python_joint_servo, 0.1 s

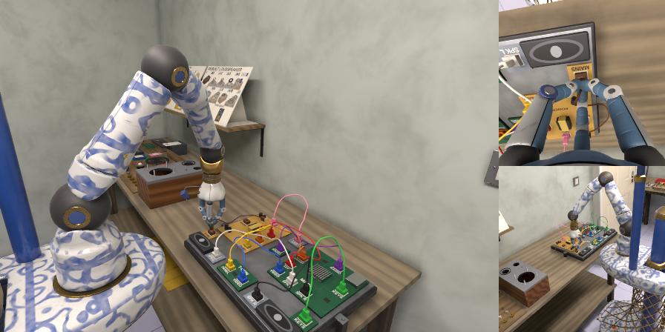R joints 17 30 38 121 -26 39 -14, 425 104 97, -3 2 -100, 62 79 0, 0, tips 0 -9 147, 5 2 146, -7 5 147. Torso joints 564. Base. Camera 17 -637 588, 57 75 -33, 80 -60 2
arm.servo_j([0.294, 0.518, 0.657, 2.115, -0.460, 0.678, -0.236])
arm.gripper.move(0.000)
arm.move_thumb(0.000, -0.009, 0.147)
arm.move_index(0.005, 0.002, 0.146)
arm.move_middle(-0.007, 0.005, 0.147)
torso.move(0.564)
base.move(0.000, 0.000, 0.000)

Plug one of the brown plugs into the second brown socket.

arm.servo_j([0.285, 0.528, 0.650, 2.109, -0.467, 0.677, -0.229])
arm.move_thumb(0.000, -0.001, 0.143)
arm.move_index(0.000, -0.002, 0.143)
arm.move_middle(-0.005, 0.003, 0.145)
